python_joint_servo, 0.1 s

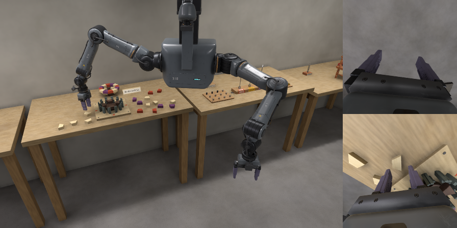R joints -1 123 -91 97 2 26 5, 32 -732 932, 0 1 -100, -100 8 0, 46. L joints 84 45 -105 80 -71 -1 125, 534 339 880, 0 0 -100, 0 100 0, 94. Torso joints 453. Base. Camera 1459 113 1782, -85 -13 -51, -14 99 -2
right.servo_j([-0.011, 2.140, -1.595, 1.690, 0.036, 0.458, 0.080])
right.gripper.move(0.046)
left.servo_j([1.468, 0.794, -1.827, 1.388, -1.235, -0.011, 2.173])
left.gripper.move(0.094)
torso.move(0.453)
base.move(0.000, 0.000, 0.000)

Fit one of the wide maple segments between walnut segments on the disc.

right.servo_j([0.012, 2.088, -1.576, 1.647, -0.005, 0.439, 0.177])
